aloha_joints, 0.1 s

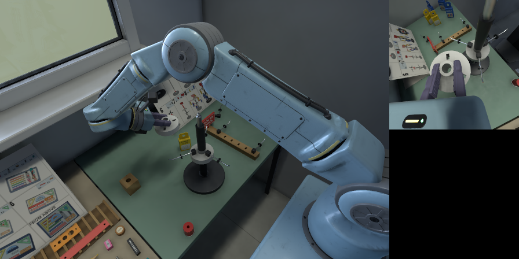R joints -9 58 18 76 -95 125 -70, 590 48 264, -31 -79 -52, -93 37 -1, 25. Torso joints 574. Base. Camera 126 354 738, 54 -49 -69, -73 -68 -8
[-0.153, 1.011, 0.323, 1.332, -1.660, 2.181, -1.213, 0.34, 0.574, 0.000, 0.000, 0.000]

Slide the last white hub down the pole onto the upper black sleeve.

[-0.125, 0.870, 0.344, 1.459, -1.646, 2.213, -1.229, 0.00, 0.574, 0.000, 0.000, 0.000]
